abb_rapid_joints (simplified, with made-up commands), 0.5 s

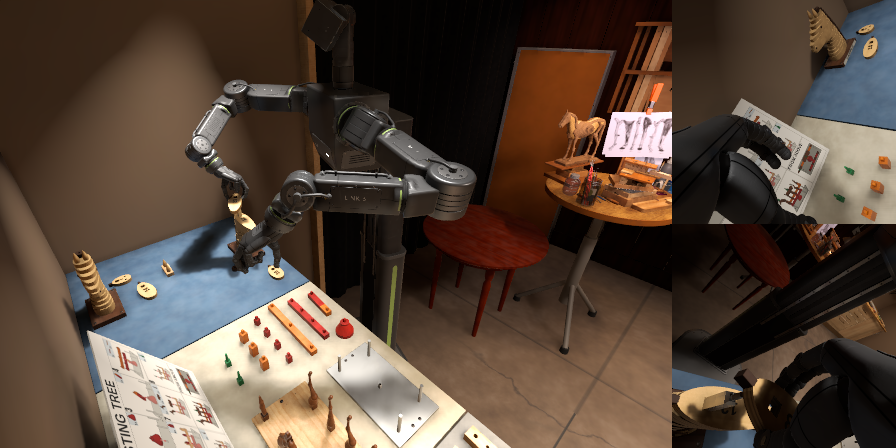R joints 95 40 -118 96 131 -76 -132, 412 -143 251, 5 21 -98, -98 18 -1, 36, tips 14 14 104, 19 62 105, 6 64 105, -8 36 47, -18 35 43. L joints 123 106 -123 126 75 -57 13, 404 399 330, 0 0 -100, -98 20 0, 53, tips 12 -7 105, 20 -72 105, 5 -72 105, -8 -33 55, -18 -33 50. Torso joints 929. Base. Camera 453 1028 789, -29 -81 -51, -94 35 -2
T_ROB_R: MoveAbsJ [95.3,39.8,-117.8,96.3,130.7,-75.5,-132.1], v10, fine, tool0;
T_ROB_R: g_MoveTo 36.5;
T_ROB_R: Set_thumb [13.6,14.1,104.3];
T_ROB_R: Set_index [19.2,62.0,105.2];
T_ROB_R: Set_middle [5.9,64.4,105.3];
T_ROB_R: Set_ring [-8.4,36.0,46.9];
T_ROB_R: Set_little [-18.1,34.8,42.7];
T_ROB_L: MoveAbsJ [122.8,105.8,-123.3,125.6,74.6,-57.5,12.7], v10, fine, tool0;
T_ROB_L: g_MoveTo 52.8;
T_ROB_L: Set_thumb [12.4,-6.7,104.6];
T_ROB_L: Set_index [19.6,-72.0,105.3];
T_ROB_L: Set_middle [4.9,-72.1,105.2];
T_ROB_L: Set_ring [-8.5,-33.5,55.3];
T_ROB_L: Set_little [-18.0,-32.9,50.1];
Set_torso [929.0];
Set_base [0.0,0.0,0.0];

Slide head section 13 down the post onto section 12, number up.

T_ROB_R: MoveAbsJ [99.4,38.5,-123.2,103.2,128.7,-77.9,-140.0], v80, fine, tool0;
T_ROB_R: g_MoveTo 21.6;
T_ROB_R: Set_thumb [13.0,23.4,102.8];
T_ROB_R: Set_index [18.8,58.5,104.7];
T_ROB_R: Set_middle [5.5,57.7,103.7];
T_ROB_R: Set_ring [-8.9,35.5,46.4];
T_ROB_R: Set_little [-17.8,34.8,42.6];
T_ROB_L: MoveAbsJ [122.9,105.8,-123.3,125.5,74.6,-57.5,12.7], v10, fine, tool0;
T_ROB_L: g_MoveTo 52.6;
T_ROB_L: Set_thumb [12.5,-6.4,104.6];
T_ROB_L: Set_index [19.6,-72.4,105.3];
T_ROB_L: Set_middle [4.8,-72.2,105.2];
T_ROB_L: Set_ring [-8.5,-33.5,55.6];
T_ROB_L: Set_little [-17.5,-32.9,49.3];
